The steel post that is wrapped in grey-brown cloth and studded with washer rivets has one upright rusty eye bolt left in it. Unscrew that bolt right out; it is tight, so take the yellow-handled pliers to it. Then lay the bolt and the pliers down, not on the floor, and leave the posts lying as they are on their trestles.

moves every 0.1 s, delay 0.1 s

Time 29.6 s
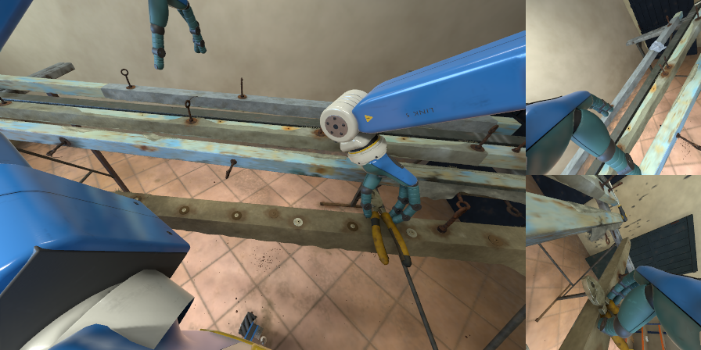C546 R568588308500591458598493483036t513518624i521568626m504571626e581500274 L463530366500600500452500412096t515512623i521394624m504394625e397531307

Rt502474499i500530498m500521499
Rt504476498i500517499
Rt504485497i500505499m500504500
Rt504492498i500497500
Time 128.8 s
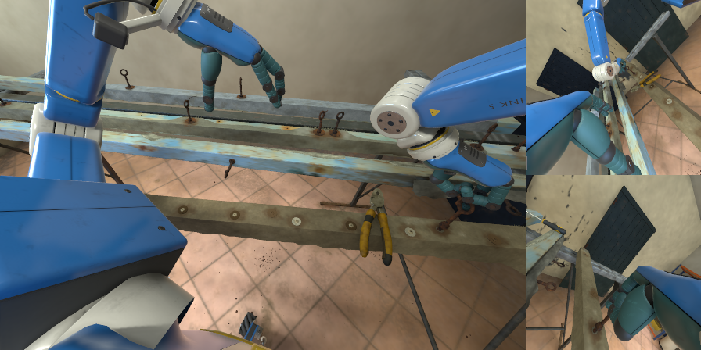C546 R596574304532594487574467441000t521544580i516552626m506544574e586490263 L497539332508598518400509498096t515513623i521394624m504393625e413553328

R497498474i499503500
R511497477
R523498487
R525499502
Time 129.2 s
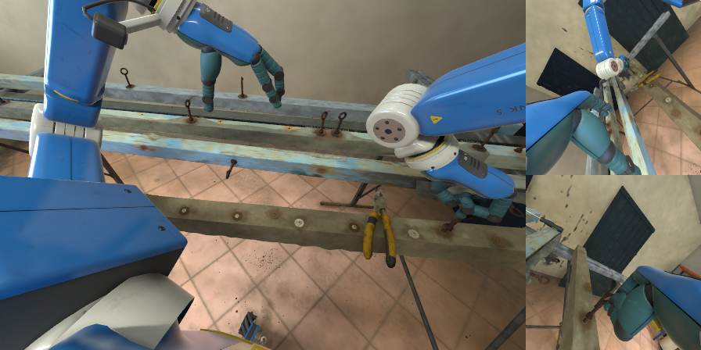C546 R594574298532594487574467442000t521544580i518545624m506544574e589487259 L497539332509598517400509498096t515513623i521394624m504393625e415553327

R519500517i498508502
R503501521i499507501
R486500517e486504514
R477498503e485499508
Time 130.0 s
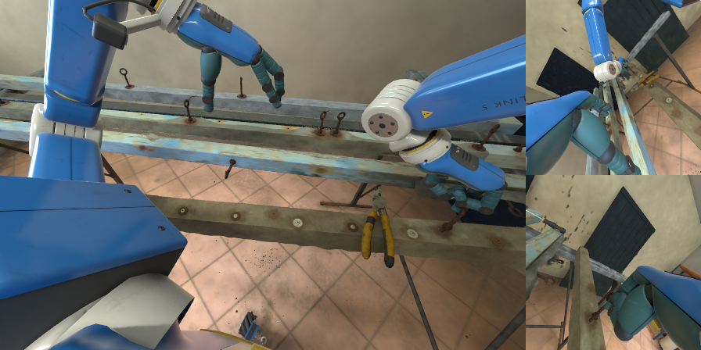C546 R592574300532594487574467442000t521544580i517548625m506544574e586488261 L496539332508598517400509498096t515513623i521394624m504393625e414553327

R527499494
R523500509i498508502
R512500520i498507501
R494500519
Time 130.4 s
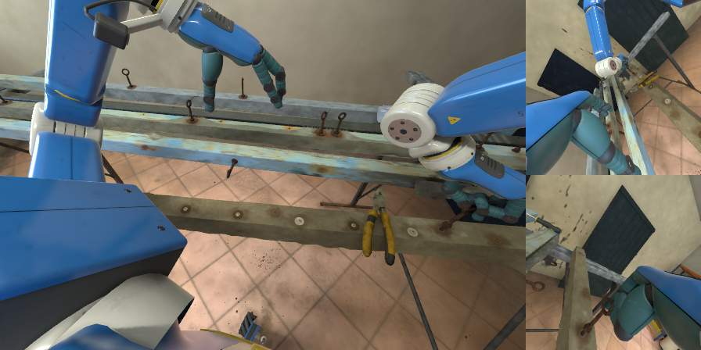C546 R599573299532594487574467441000t521544580i517551625m506544574e591488260 L497539332508598518400509498096t515513623i521394624m504393625e415553329

R480498511i499503500
R476497497
R480497482
R494497474i499503500e501491490
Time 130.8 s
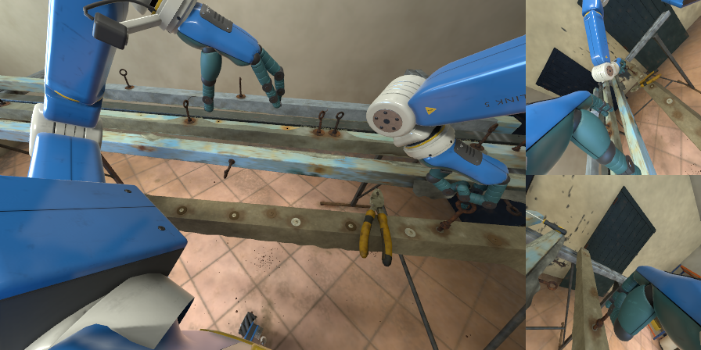C546 R595574304531594487574467441000t521544580i516553626m506544574e585490263 L496539332508598518400509498096t515513623i521394624m504393625e413553327

R510498474
R522498485
R526499500
R520500514i498508502
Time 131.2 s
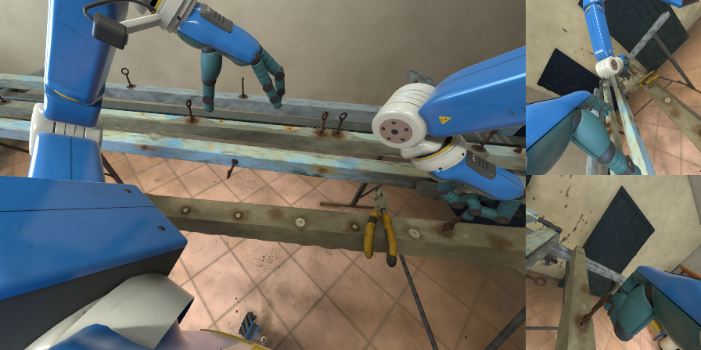C546 R596573297532594487574467442000t521544580i517547624m506544574e590487259 L497539332509598518400509498096t515513623i521394624m504393625e416553328

R506501521i499507501
R489500517
R477498505i499503500
R477497491
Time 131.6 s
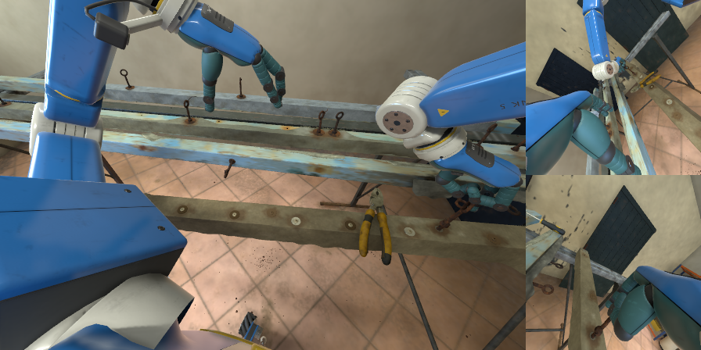C546 R597573304531594487574467441000t521544580i516553626m506544574e587490262 L497539332508598518400508498096t515513623i521394624m504393625e413553328

R485497478i499502500
R500497473i499505501
R515498477e510494488
R524499491e509499493
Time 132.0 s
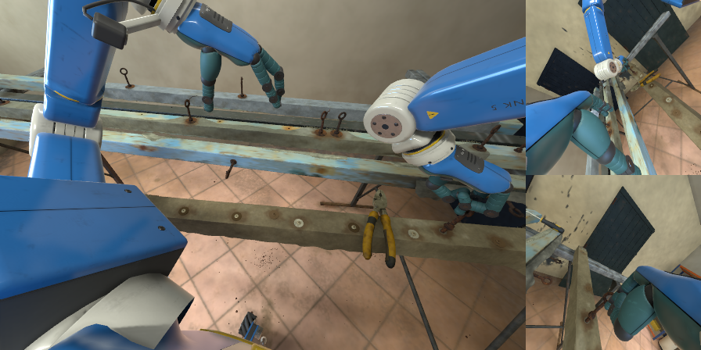C546 R593573299532594487574467442000t521544580i517547624m506544574e588487259 L497539332509598517400509498096t515513623i521394624m504393625e415553327

R525500506i498508502e506504501
R515500518i498508501e500507508
R499500521
R484499513i499504500
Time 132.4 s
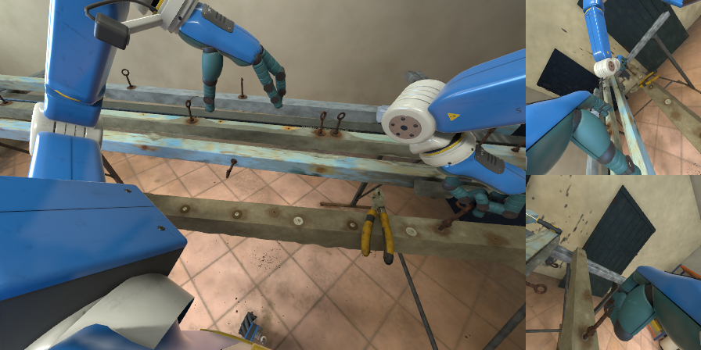C546 R599573301532594487574467441000t521544580i516552626m506544574e590488260 L497539332508598518400509498096t515513623i521394624m504393625e414553329

R475498499
R480497485i499502500
R492497475i499503500
R502497476i499505501
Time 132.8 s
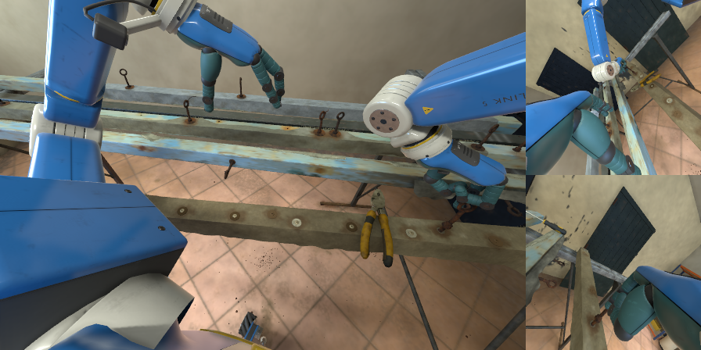C546 R592573302532594487574467442000t521544580i517549625m506544574e585489261 L496540332508598517400509498096t515513623i521394624m504393625e413553327

R506498484i499506501
Ri499507501
Ri498508501
hold
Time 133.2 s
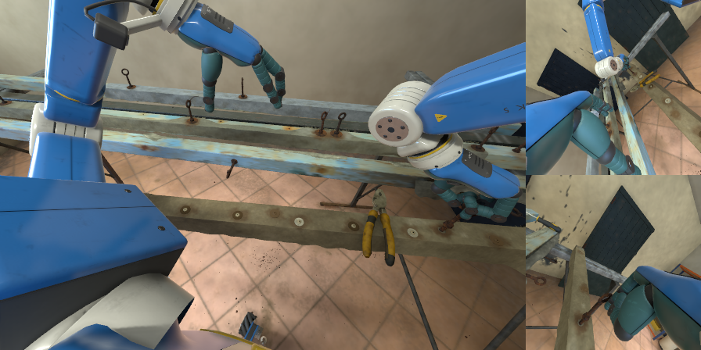C546 R593573298532594487574467441000t521544580i517548624m506544574e588487260 L497539332508598518400509498096t515513623i521394624m504393625e415553328

Ri498508501
hold
Ri499506501
hold
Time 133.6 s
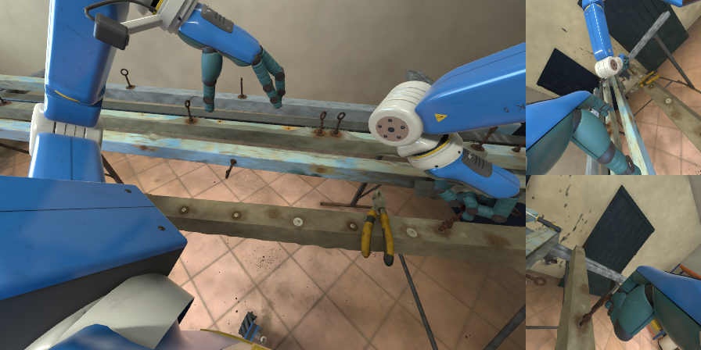C546 R593573298532594487574467441000t521544580i517551625m506544574e588487260 L497539332508598518400509498096t515513623i521394624m504393625e414553328

hold
hold
R511499497
R519499498
R520499506i499505501
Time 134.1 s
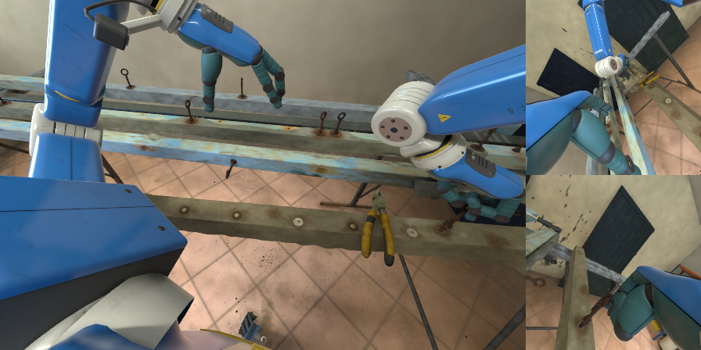C546 R595573297532594487574467441000t521544580i517551625m506544574e589487259 L497539332508598518400509498096t515513623i521394624m504393625e414553328

R514499516
R499499519i499503500
R486499515e486504513
R478498502i500502500e486499507
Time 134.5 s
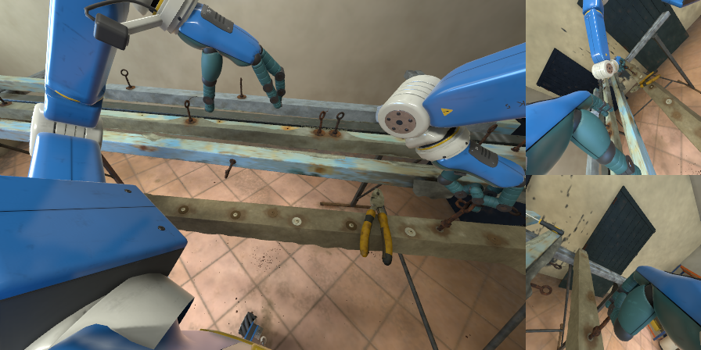C546 R598573303532594487574467441000t521544580i516553626m506544574e589489261 L497539332508598518400509498096t515513623i521394624m504393625e413553328

R478498489i500501500e491495500
R489498478i500501500e500493492
R501498473
R516497481
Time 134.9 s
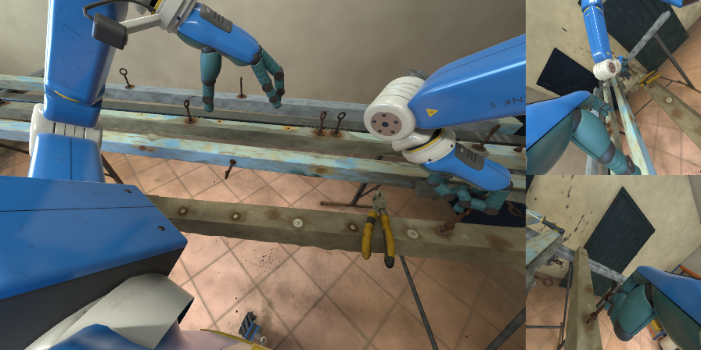C546 R592572299532594487574467442000t521544580i518546624m506544574e586487260 L496539332508598517400509498096t515513623i521394624m504393625e414553326

R525498492i498507501
R523500508i498507502
R514501520i498508502
R497501521
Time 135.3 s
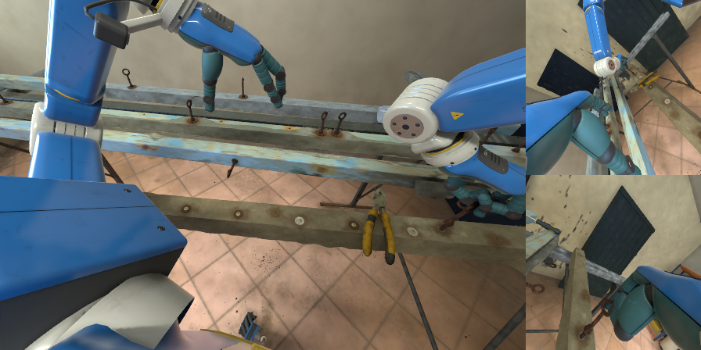C546 R599572300532594487574467441000t521544580i517550625m506544574e591487259 L497539332508598518400509498096t515513623i521394624m504393625e415553329

R482500513
R476498497
R480497483i499502500
R494497474i499503500
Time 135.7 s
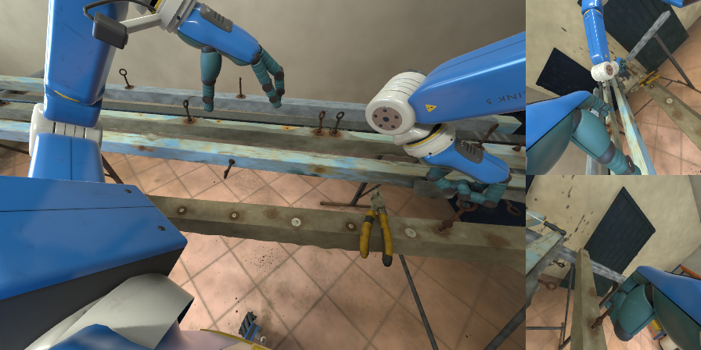C546 R594572304532594487574467441000t521544580i517551625m506544574e585489262 L496539332508598517400509498096t515513623i521394624m504393625e413553327

R509498474e508492487
R522498486i498507501
R526499500i498508502
R519500514i498509502
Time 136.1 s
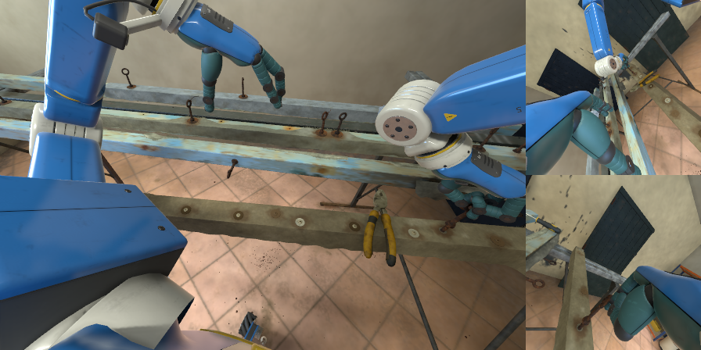C546 R597572297532594487574467441000t521544580i517548625m506544574e590486259 L497539332509598518400509498096t515513623i521394624m504393625e415553328

R506500521
R489499517
R478498506i499503500
R477498490
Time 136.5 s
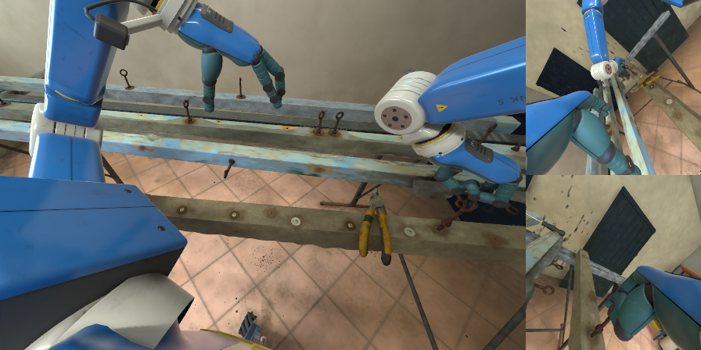C546 R596572304532594487574467441000t521544580i516553626m506544574e587489261 L496539332508598518400509498096t515513623i521394624m504393625e413553328

R485498478i499502500
R500498473i499505501
R515498478
R525498491
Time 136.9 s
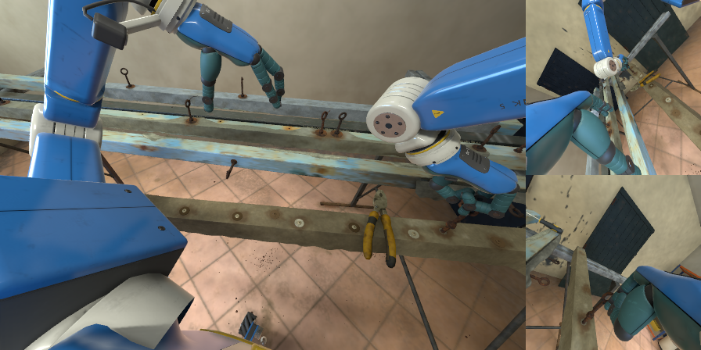C546 R593572298532594487574467442000t521544580i517547624m506544574e588487259 L497539332509598517400509498096t515513623i521394624m504393625e415553327

R526499506i498508502e505503500
R514500518i498508501
R498500521
R483499512
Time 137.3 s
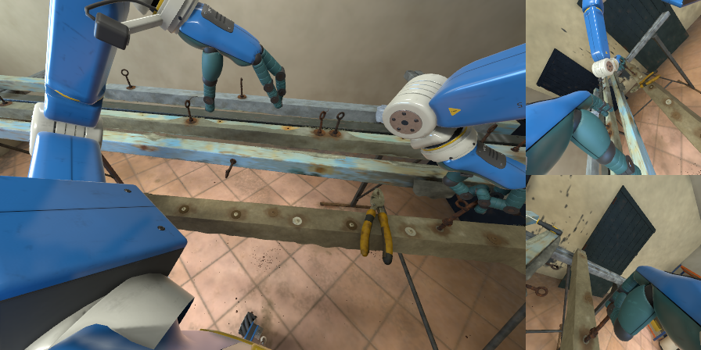C546 R599572302532594487574467441000t521544580i516553626m506544574e589488260 L497539332508598518400509498096t515513623i521394624m504393625e413553329

R476498500i499502500
R481498485
R490498475i499502500
R507498474
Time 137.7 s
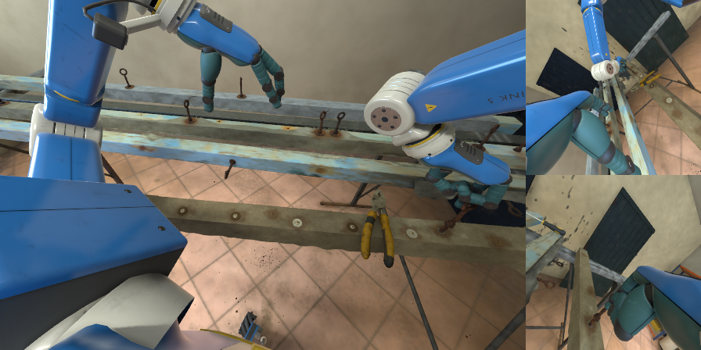C546 R592572301532594487574467441000t521544580i517548625m506544574e586488261 L496539332508598517400509498096t515513623i521394624m504393625e414553327

R520498482
R526498497i498508502
R522499511i498508502
R509500520i498507501
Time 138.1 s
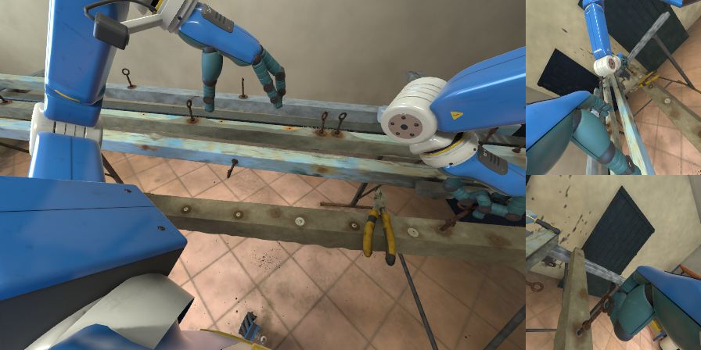C546 R598571299532594487574467441000t521544580i517550625m506544574e591487259 L497539332509598518400509498096t515513623i521394624m504393625e415553329

R492500519
R479499508i499503500e485501511
R476498494e488496503
R484497482e496493495
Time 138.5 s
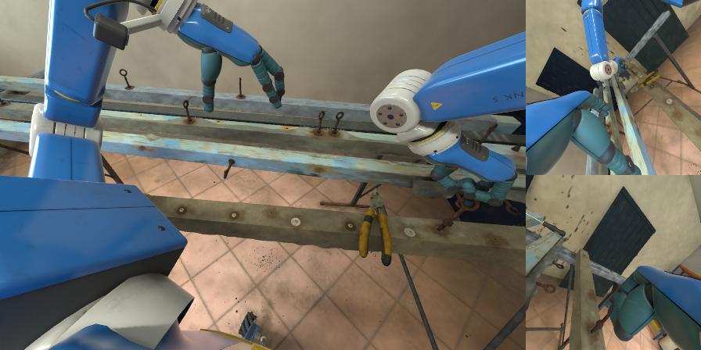C546 R594572304532594487574467441000t521544580i517552626m506544574e586489261 L496539332508598518400509497096t515513623i521394624m504393625e413553327

R496498474i499504500e504493490
R504498478i499506501
hold
Ri498508501
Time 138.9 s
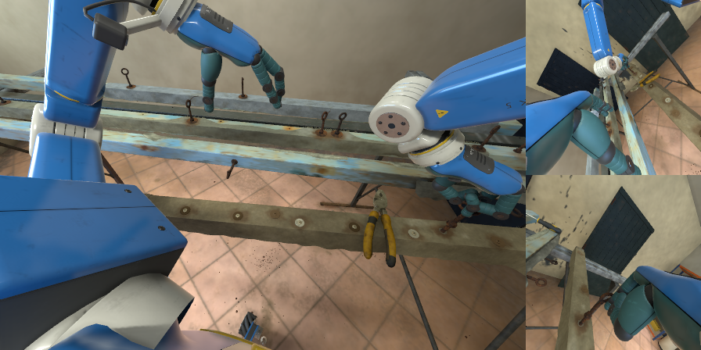C546 R593571298532594487574467441000t521544580i517548624m506544574e588486259 L497539332509598518400509498096t515513623i521394624m504393625e415553328

hold
Ri498508501
R501499499
hold
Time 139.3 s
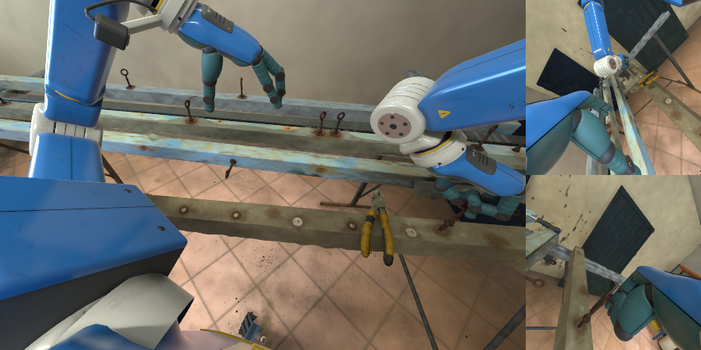C546 R593571298532594487574467441000t521544580i517550625m506544574e587486259 L497539332508598518400509498096t515513623i521394624m504393625e414553328

hold
hold
hold
hold
hold
Ri499504500
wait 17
R502499498
R510499498i499504500
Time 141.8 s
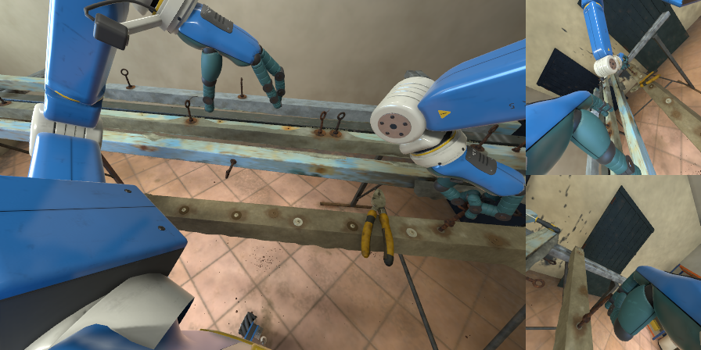C546 R593571298532594487574467441000t521544580i517550625m506544574e587486259 L497539332508598518400509498096t515513623i521394624m504393625e414553328

R518499499
R520499507
R514499516
R500499519
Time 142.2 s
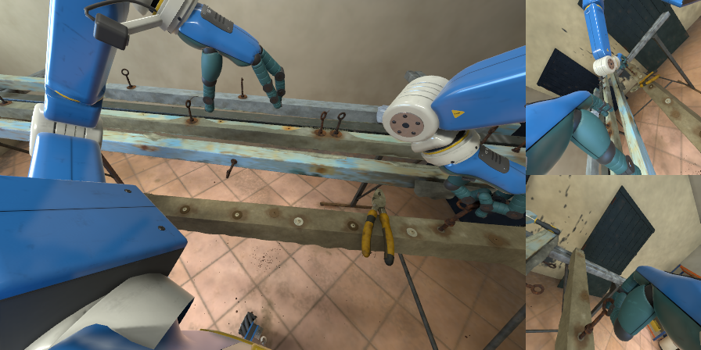C546 R599571299532594487574467441000t521544580i517551625m506544574e590487258 L497539332508598518400509498096t515513623i521394624m504393625e414553328

R486499515
R478498502
R479498489
R490498478i499503500
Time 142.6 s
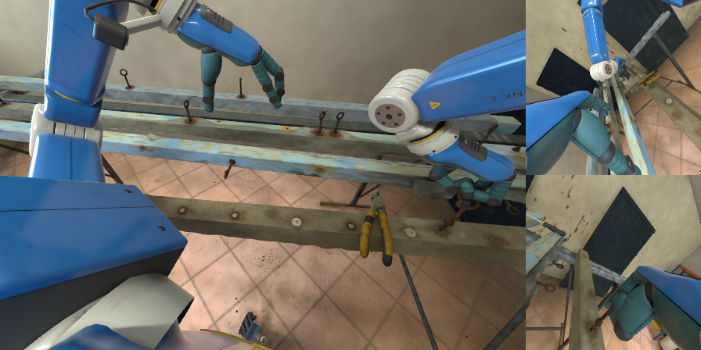C546 R593571303532594487574467441000t521544580i517549625m506544574e586489261 L496539332508598518400509498096t515513623i521394624m504393625e413553327

R503498474
R517498481i499507501
R525498494e509500493
R523500509i498508502e503504502
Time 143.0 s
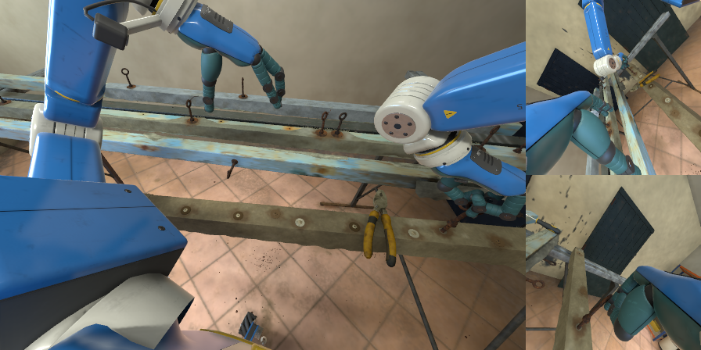C546 R596570297532594487574467441000t521544580i517547624m506544574e590486258 L497539332509598518400509498096t515513623i521394624m504393625e415553328

R513500520i499508501
R495500520
R481499512
R477498496
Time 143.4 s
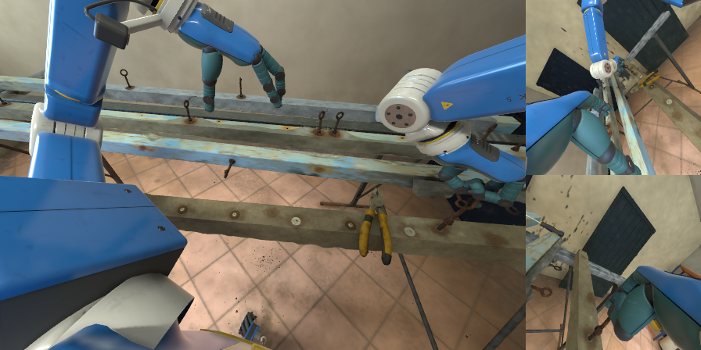C546 R597571304532594487574467441000t521544580i516553626m506544574e587488260 L497539332508598518400509498096t515513623i521394624m504393625e413553328

R481497483i499502500
R494497474i499503500
R509497474
R522498485
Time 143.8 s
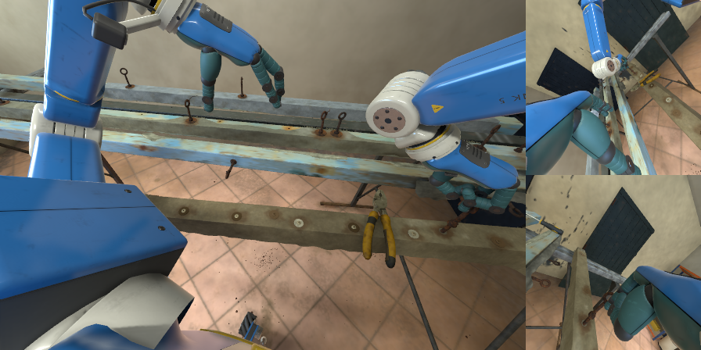C546 R592570300532594487574467442000t521544580i517548624m506544574e587487259 L496539332509598517400509498096t515513623i521394624m504393625e414553327

R526500500
R519501514i498508502
R506500521i499506501
R489499517
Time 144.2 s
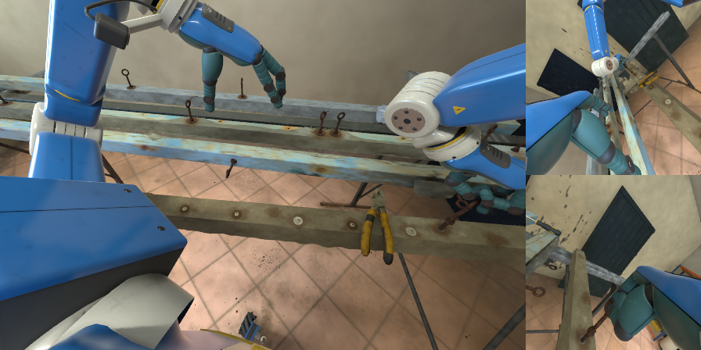C546 R599570301532594487574467441000t521544580i516552626m506544574e590487259 L497539332508598518400509498096t515513623i521394624m504393625e414553329

R478498506i499503500e485500510
R477498490e489495501
R485497478i499502500
R500498473
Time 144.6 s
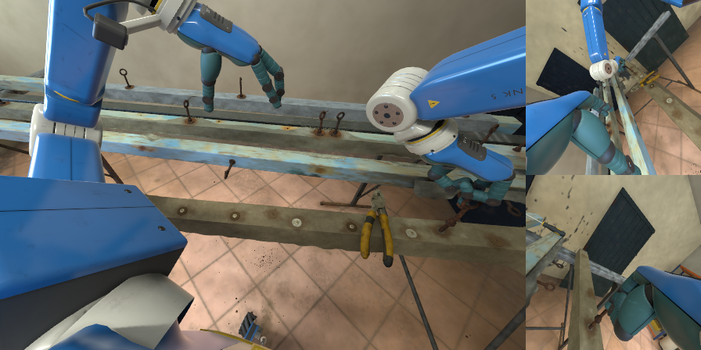C546 R592570302532594487574467441000t521544580i517548625m506544574e586488260 L496539332508598517400509498096t515513623i521394624m504393625e413553327

R515497478
R525499491
R525500506i498508502
R514500518i498508501
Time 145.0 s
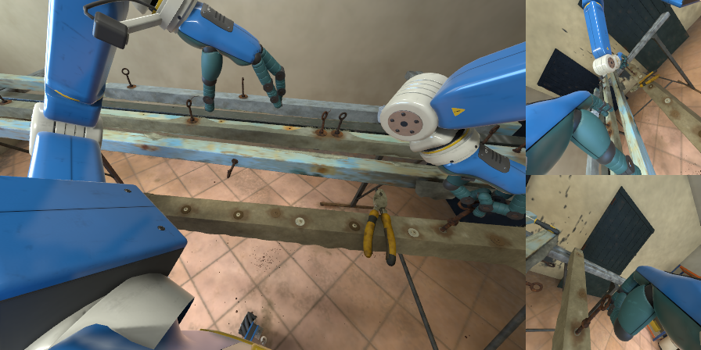C546 R598570298532594487574467441000t521544580i517550625m506544574e591486258 L497539332509598518400509498096t515513623i521394624m504393625e415553329

R499500521
R483499513i499504500
R476498499
R480497485i499502500
